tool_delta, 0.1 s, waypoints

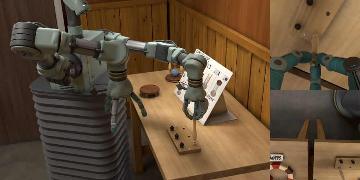R -82 591 1068, 0 100 0, 29 0 96, 142, tips 0 -82 147, 71 41 147, -71 41 147. L 216 740 1307, 0 100 0, 32 0 95, 8, tips 0 11 145, 12 -7 145, -11 -5 145. Base. Camera 1710, -2 42 91, 100 6 0

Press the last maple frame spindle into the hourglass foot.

R500500500500500500500 L545581446500500485522t500473481i464520469m535517470 B500499500
